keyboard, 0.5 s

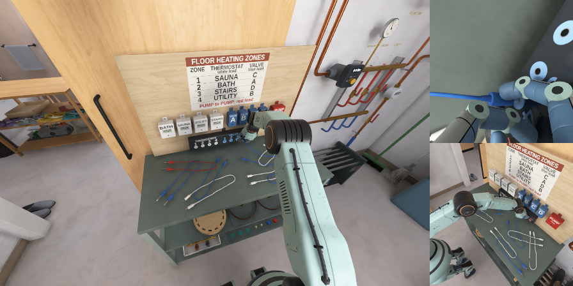R 203 634 740, -8 92 39, -18 -40 90, 21, tips 0 28 102, 13 -1 133, -14 3 133. Base. Camera 685, 0 66 75, 100 0 0

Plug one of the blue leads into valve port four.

> w1 z20 thumb 0 -1 -3 index 5 15 9 middle -4 7 10
